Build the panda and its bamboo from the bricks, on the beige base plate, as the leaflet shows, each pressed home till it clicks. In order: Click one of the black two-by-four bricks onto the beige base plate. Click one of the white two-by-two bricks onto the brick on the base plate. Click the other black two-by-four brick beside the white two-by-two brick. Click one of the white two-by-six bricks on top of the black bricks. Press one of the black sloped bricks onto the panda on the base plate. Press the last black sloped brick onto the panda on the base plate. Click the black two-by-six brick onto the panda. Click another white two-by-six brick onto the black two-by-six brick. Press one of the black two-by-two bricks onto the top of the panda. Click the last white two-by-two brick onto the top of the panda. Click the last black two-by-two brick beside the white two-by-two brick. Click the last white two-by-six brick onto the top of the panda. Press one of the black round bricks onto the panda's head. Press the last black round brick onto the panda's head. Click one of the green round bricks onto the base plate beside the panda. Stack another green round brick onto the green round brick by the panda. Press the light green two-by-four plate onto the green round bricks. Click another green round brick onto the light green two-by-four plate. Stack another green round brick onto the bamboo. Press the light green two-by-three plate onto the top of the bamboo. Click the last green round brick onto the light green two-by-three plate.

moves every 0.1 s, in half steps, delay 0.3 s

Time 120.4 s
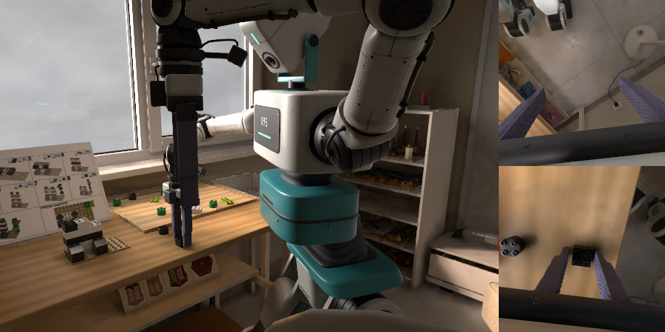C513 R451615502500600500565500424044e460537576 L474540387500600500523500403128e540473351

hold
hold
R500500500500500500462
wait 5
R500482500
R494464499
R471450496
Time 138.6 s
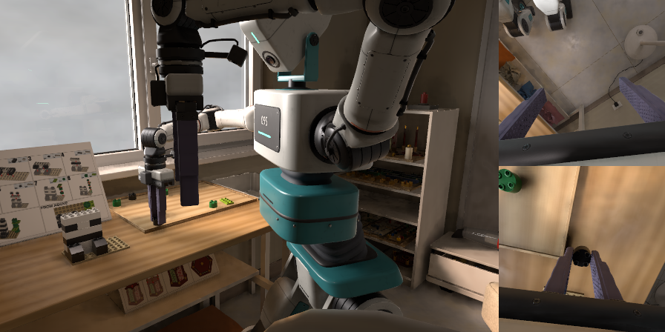C513 R426602520500600500572500430030e464528582 L474540387500600500523500403128e540473351

R430446444500504502500
R430448444
R428450444500502502500
R426452443500504502500e464470415
R426456443e470468410
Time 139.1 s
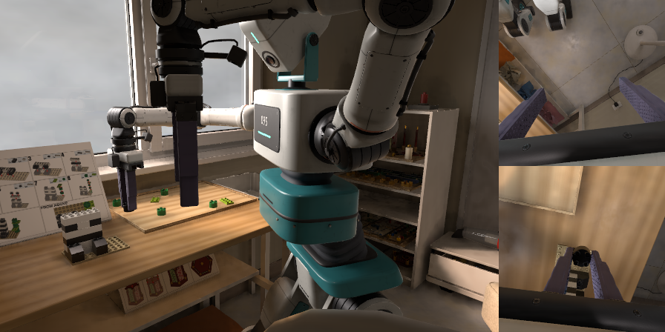C513 R407586505501600500569500428030e450524563 L474540387500600500523500403128e540473351

R426460443498502502500
R426472445498502502500
R431486448501504504500
R450510463
R470532478
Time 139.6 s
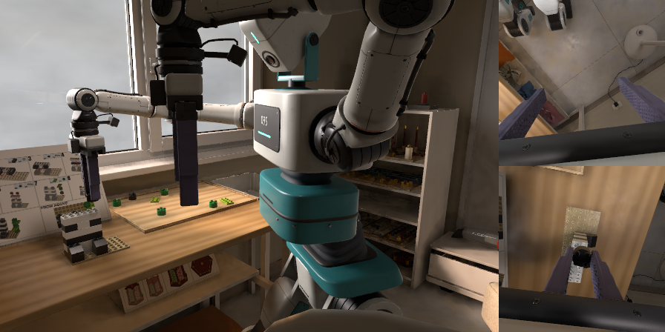C513 R388574490502600500568499426030e442517536 L474540387500600500523500403128e540473351

R485540492
R492534499
R498520500
hold
hold
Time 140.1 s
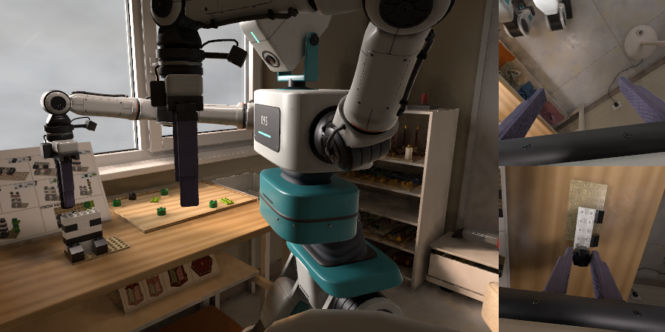C513 R378579482500600500567500425030e441520523 L474540387500600500523500403128e540473351

hold
R502504500
R502508502500498498500
R500512502
R500514500
R500518498
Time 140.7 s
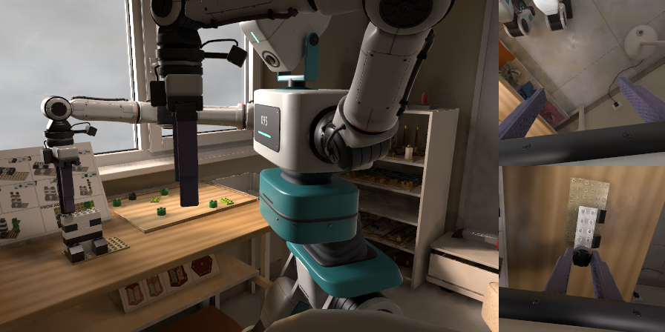C513 R378582482500600500567500426030e441520523 L474540387500600500523500403128e540473351

R500522500
R500524500
hold
hold
R500508500
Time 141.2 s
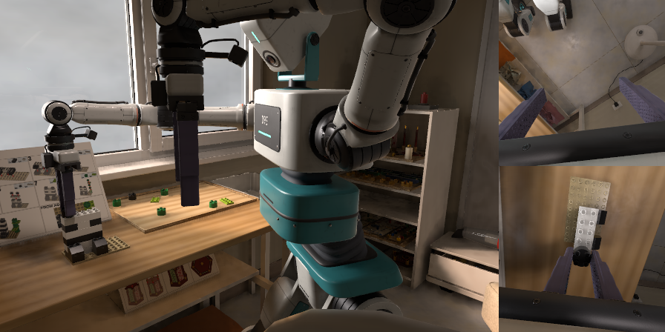C513 R378584483500600500567500426030e441522523 L474540387500600500523500403128e540473351

R500502500500500500514
R500500500
hold
hold
hold
hold
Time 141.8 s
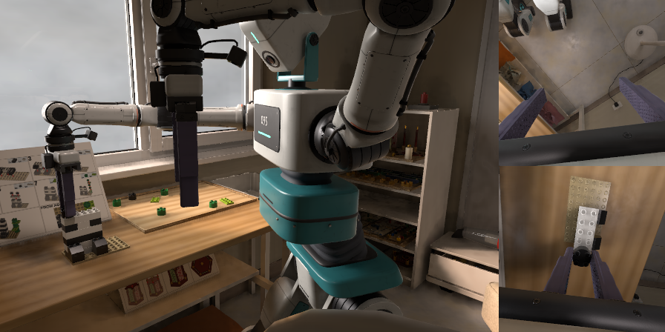C513 R378584483500600500567500426044e441522524 L474540387500600500523500403128e540473351

R502480502
R505462505
R520458527500506500500e500478549
R540468550500514500500e504484592
R558482572500524498500
R566492583500530498500
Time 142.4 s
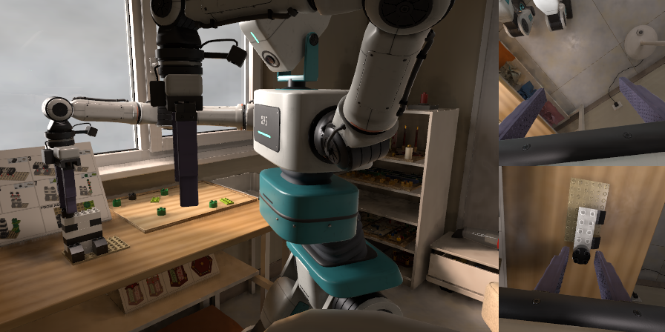C513 R379579483500600500567500426044e441519528 L474540387500600500523500403128e540473351

R567500589500532498500
R567504591500532498500
R565508591500532498500
R563508593499532496500e553504591
R561510594499532496500e563502589
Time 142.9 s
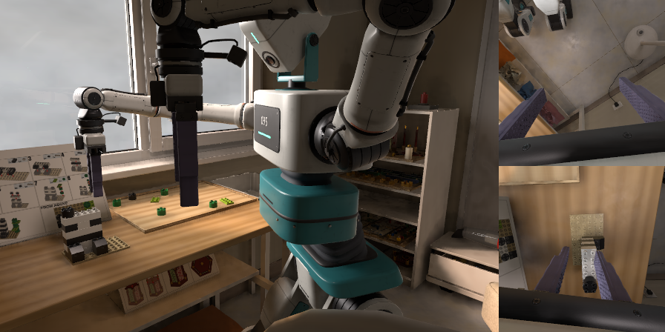C513 R395576504499600500547501412044e449520560 L474540387500600500523500403128e540473351

R557512594500532498500
R556514596502532498500
R554516597501532496500
R552514597500532498500
R550514597500532498500
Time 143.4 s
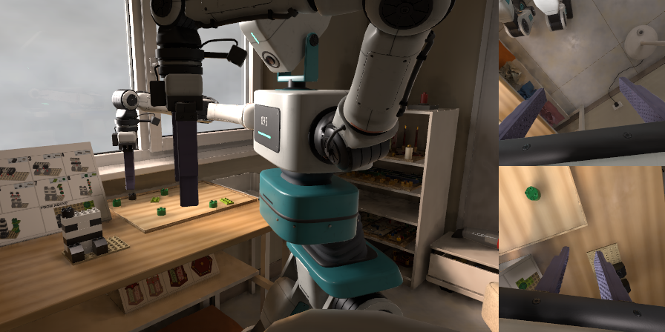C513 R411578529499600500519500402044e466522584 L474540387500600500523500403128e540473351

R548514598500532498500
R546516598500532498500
R544516600502532498500
R542516601502532500500
R538518601500532500500
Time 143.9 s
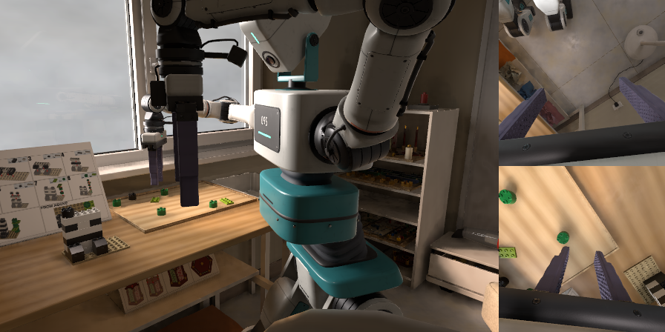C513 R425582556500600499488499401044e490523599 L474540387500600500523500403128e540473351

R538518601500532500500
R534518602502532500500e561500513
R533518604502530498500e552504508
R531518604500530500500
R529520605500532500500
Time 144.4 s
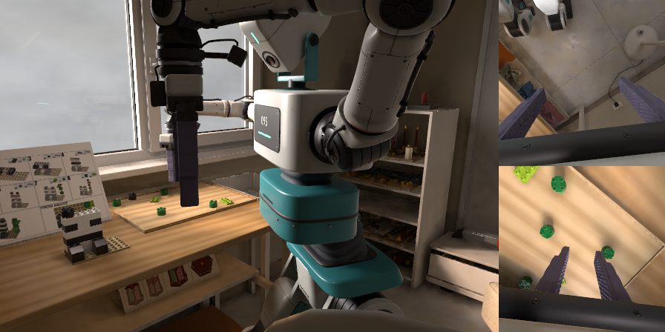C513 R436587584500600500459499409044e510522604 L474540387500600500523500403128e540473351

R527520605502532500500
R524520603502532500500
R522522604502532500500
R521524606502532500500
R519526604502532500500
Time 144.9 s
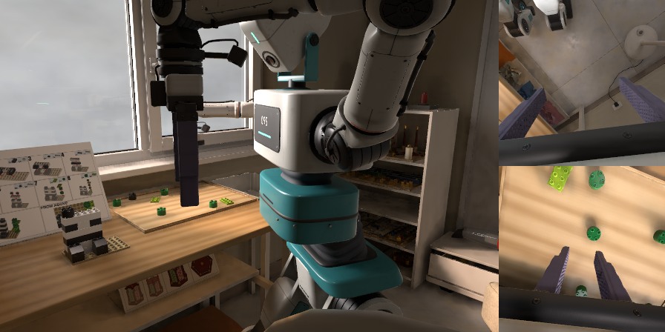C513 R444592612500600499434500425044e519522604 L474540387500600500523500403128e540473351

R516526601502530500500
R510528590502528502500
R508528574502526502500
R503528546502518500500
R499524522502508500500
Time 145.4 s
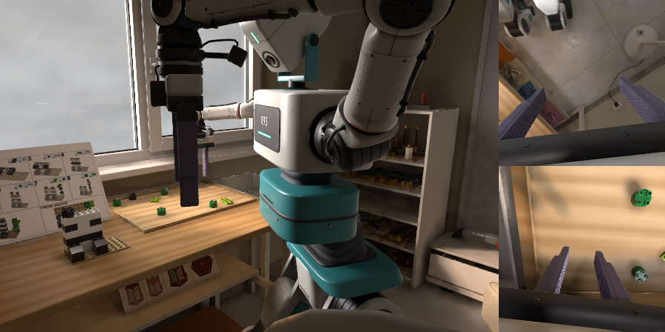C513 R449599640500600499415500448044e513522604 L474540387500600500523500403128e540473351

R497514507502502500500
hold
hold
R500500500
B501500501
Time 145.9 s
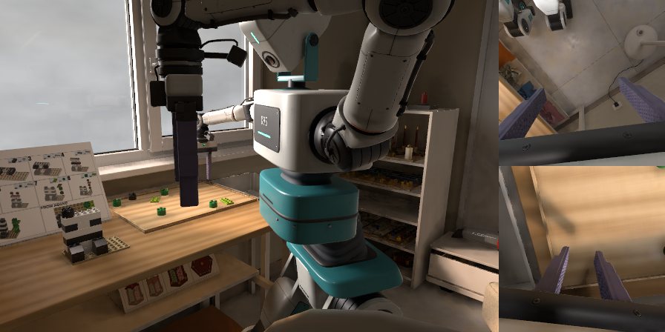C513 R450604649500600499409500458044e508523604 L474540387500600500523500403128e540473351

B508500510
B521500527
R493502495 B534501545
L495504497 B543502557
R495500497 L499502496 B546503560
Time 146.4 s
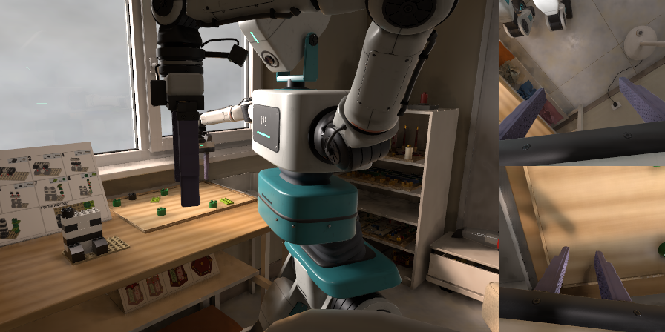C513 R441604645500600500411499454044e500523601 L474540384500600500527500404128e540473350

B542503555
B533502544
R505498503 B520500527
L503498504
R505500507
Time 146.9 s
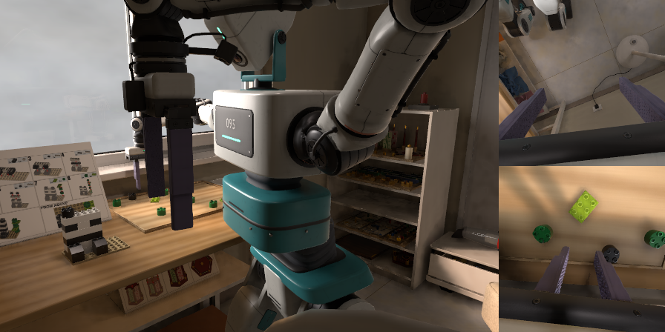C513 R385605611501600500422501437044e453523582 L471540363500600500546500411128e544473344

R505500503 L501498504
hold
hold
hold
hold
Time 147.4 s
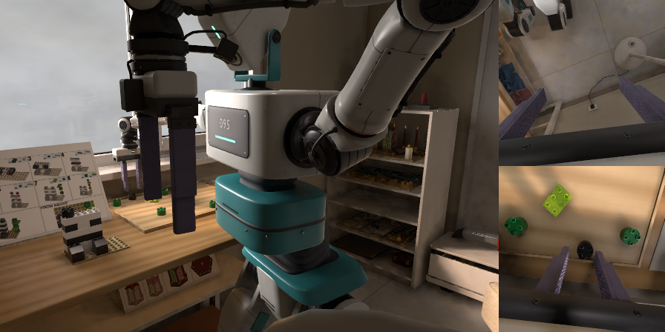C513 R383604609500600500423500436044e450523580 L471540362500600500547500412128e544473344

R497510496
R495520493500498500500
R495522495
R498520498
R500524500
R500526500
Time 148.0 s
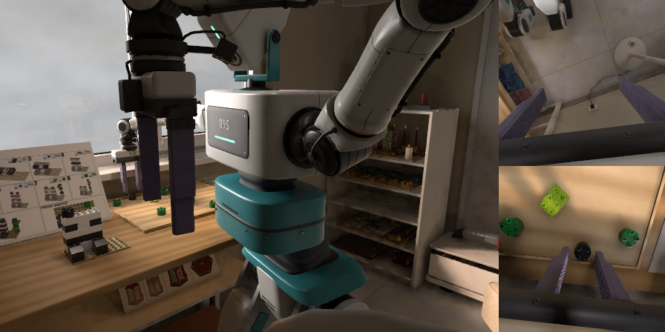C513 R382607608500600500424500435044e449523580 L471540362500600500547500412128e544473344

R500518500
hold
hold
R500500500500500500460
R500500500500500500460
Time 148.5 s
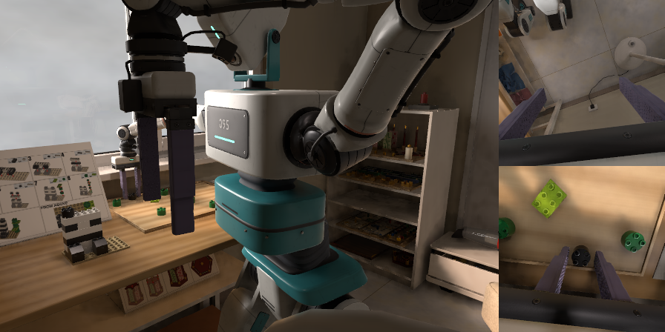C513 R382613608500600500424500435044e447524579 L471540362500600500547500412128e544473344

R500500500500500500460
hold
R500500500500500500468
hold
hold
hold
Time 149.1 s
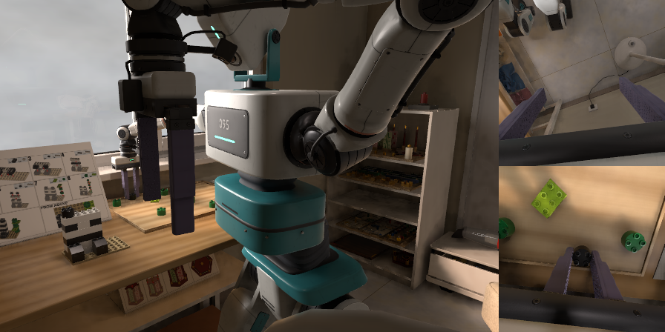C513 R382613608500600500424500435030e447524579 L471540362500600500547500412128e544473344

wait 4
R502500500
hold
hold
hold
R500482498
R500464490
R505454465
R506454438
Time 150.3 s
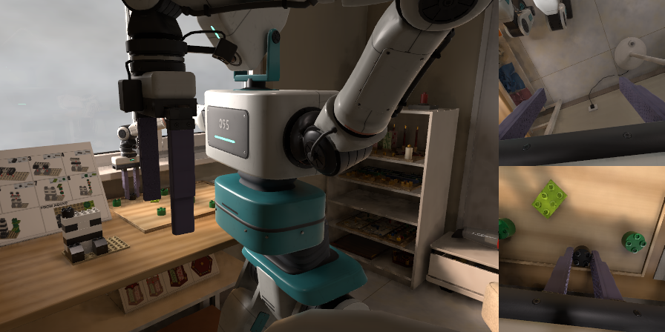C513 R382612608500600500424500435030e448523579 L471540362500600500547500412128e544473344

R507456416
R507458404
R508462399
R508464397498498498500e513504504
R510466395
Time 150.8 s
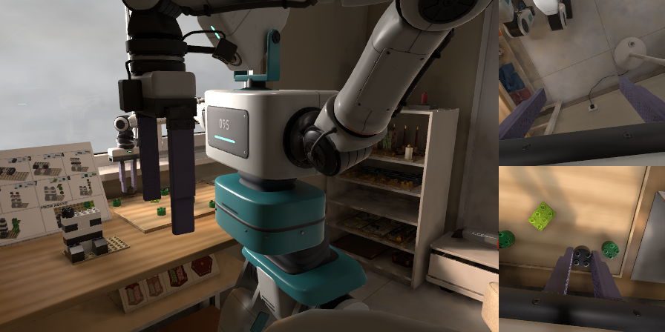C513 R383600593500600501424500435030e457521583 L471540362500600500547500412128e544473344

R508468396
R508470396
R507470394498498498500
R509472393
R509472393
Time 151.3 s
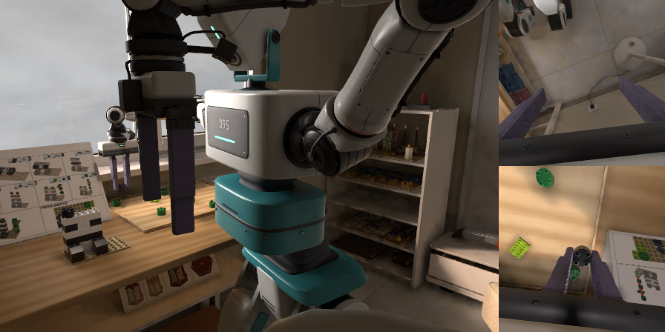C513 R385590565500600501424500435030e457521583 L471540362500600500547500412128e544473344

R508472396
R508474396
R508474396500498500500
R507474394
R507476394
